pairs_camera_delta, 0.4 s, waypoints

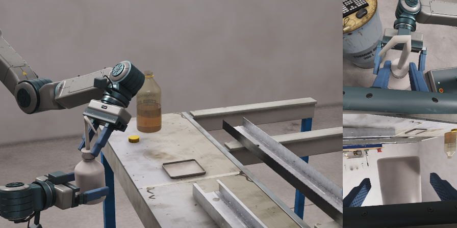R -208 174 1422, 65 -10 75, -75 -23 62, 110. L -201 86 1400, -43 86 -28, -79 -21 57, 32. Camera 1771, 0 -94 -34

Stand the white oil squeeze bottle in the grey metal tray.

R: position x=-53 y=+21 z=-56 rotation rx=+0.0 ry=+0.0 rz=+0.0 | L: position x=+13 y=-2 z=+20 rotation rx=+0.1 ry=-3.9 rz=-1.4 grip=-9
